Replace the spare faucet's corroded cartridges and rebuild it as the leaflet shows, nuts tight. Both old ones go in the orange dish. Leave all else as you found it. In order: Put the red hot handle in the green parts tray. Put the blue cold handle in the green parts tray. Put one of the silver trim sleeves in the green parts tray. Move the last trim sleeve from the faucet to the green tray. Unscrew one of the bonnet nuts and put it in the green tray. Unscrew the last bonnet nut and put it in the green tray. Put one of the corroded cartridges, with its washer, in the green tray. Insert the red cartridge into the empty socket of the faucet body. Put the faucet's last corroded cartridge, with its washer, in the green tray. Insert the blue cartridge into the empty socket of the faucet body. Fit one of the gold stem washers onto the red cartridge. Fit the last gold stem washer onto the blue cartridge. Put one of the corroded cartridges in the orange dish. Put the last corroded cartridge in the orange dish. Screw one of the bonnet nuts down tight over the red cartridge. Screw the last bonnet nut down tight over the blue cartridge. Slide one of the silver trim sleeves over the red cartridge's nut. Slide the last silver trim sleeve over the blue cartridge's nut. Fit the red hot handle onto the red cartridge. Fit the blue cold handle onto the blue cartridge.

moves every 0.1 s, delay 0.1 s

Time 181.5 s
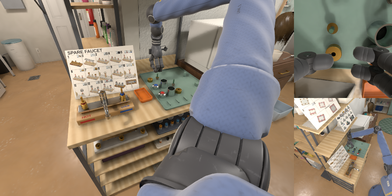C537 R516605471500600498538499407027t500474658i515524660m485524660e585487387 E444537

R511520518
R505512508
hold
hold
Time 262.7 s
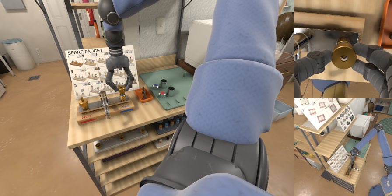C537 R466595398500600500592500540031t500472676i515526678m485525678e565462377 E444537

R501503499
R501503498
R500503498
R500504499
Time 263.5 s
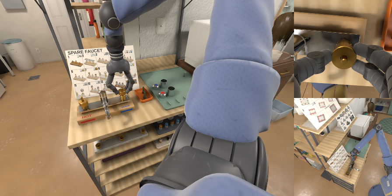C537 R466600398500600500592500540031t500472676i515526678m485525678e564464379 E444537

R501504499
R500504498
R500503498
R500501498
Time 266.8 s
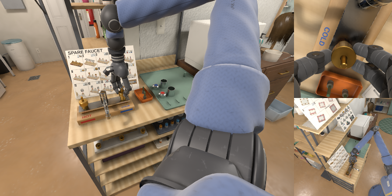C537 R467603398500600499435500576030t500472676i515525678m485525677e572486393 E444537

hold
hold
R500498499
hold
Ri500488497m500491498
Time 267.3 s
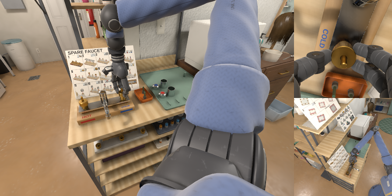C537 R467603398500600499439500580031t500472676i515525678m485525677e572486393 E444537

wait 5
R501500499500499500500t500511496i500491497m500493498
R501501499500497500500t500504499i500497499m500498499
R501501499500491499500t500499500i500501500m500501500
R501501499501482499500t500498500i500502500m500502500
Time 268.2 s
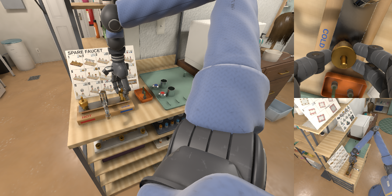C537 R467603398500600499438500578031t500471676i515526678m485525677e572486393 E444537

R500501500501469500500t500497500i500503500m500503500
R500499500500458500500t500496500i500504500m500505500
R500498499500453500500t500495500i500506500m500506501
R500498498500452500500t500497500
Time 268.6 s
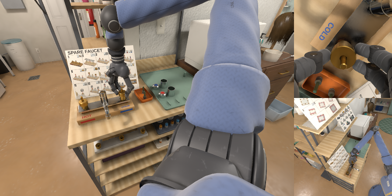C537 R467604399500600500411500546038t500468676i515529678m485528677e570484392 E444537

R500498499500453500500i500502500
R499498499500453500500
R499499499501453500500m500501500
R499499499501452500500
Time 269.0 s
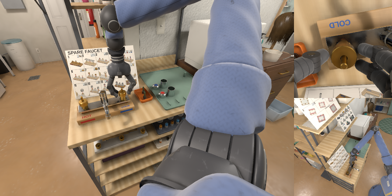C537 R467603399500600499401500485045t500465676i515534678m485532678e569480390 E444537

R500498499500452500500
R500498499500453500500
R500499499500453500500
R499499498500452500500
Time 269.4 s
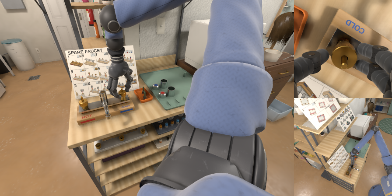C537 R466603399501600500442500418046t500465676i515533678m485533678e568477388 E444537

R499498498500453501500
R499498498501453501500e501499499
R500498498501453500500
R500498498501452500500
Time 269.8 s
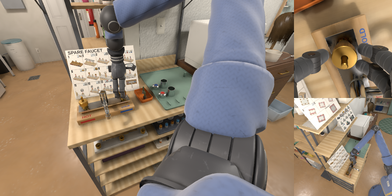C537 R466604399500600500501500400046t500465676i515533678m485533678e567474386 E444537

R500498497500453500500
R500499497500453500500
R501499498500453500500
R500498498500452500500
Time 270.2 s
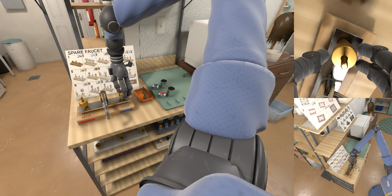C537 R466604398500600500572500431046t500465676i515533678m485533678e565470384 E444537

R500498498500452500500
R501499498500453500500
R501499498500453501500
R501498498501453501500
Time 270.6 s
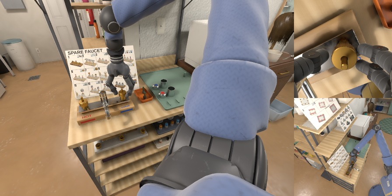C537 R466604398500600500599499487046t500465676i515533678m485533678e563467382 E444537

R501498498501453500500
R501498498500452500500
R501498499500453500500
R501498499500453500500
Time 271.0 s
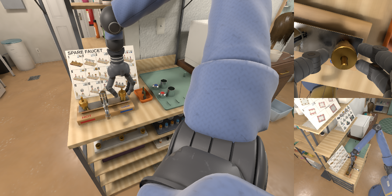C537 R466604398500600500579500562046t500465676i515533678m485533678e562463379 E444537

R501498499500453500500
R501498499500457500500
R501499499500474500500
hold
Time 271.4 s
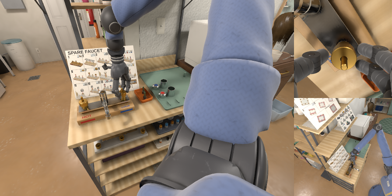C537 R466604398500600500529500596046t500465676i515533678m485533678e559459376 E444537

R500498499500499501500
hold
hold
R500499498500501500500t500505500i500494500m500495500
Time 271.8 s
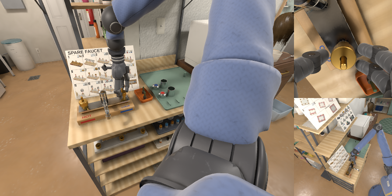C537 R467604398500600499514501599046t500465676i515533678m485533678e560459376 E444537

R500499498500502500500
Rt500505500m500495500
R500498499501502500500t500505500i500494500m500495500
R500498499501503500500t500505500i500494500m500495500
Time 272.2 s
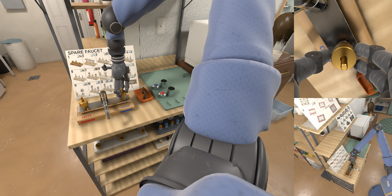C537 R467604398500600499516501599036t500470676i515528678m485529678e560460376 E444537

R500499498500504500500t500499500i500499500m500495500
R500499498500512500500t500503499i500497499m500498499
R500499499500523500500t500509497i500493497m500494498
R500499498500535500500t500515495i500488496m500490496
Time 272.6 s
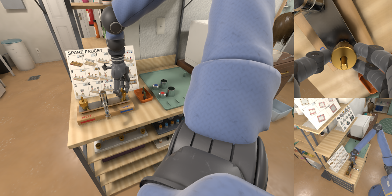C537 R466604398500600500525500597034t500470677i515527679m485526679e560460376 E444537

R500498498500545500500t500516495i500488496m500489497
R499498498500549500500
R499498499500549500500
R499498499500548500500
